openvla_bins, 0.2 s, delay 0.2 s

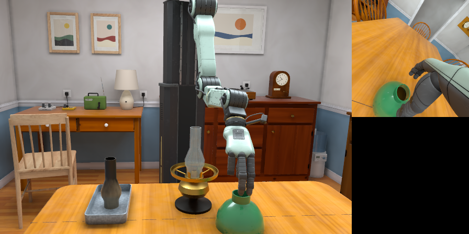R 201 194 866, -2 98 18, -8 18 -98, 102, tips 19 -5 149, 31 116 150, 8 116 150, -14 49 79. Camera 1246, 2 -98 -18

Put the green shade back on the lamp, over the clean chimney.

128 138 131 128 128 128 201 128 133 128 128 122 128 128 123 128 128 128 128
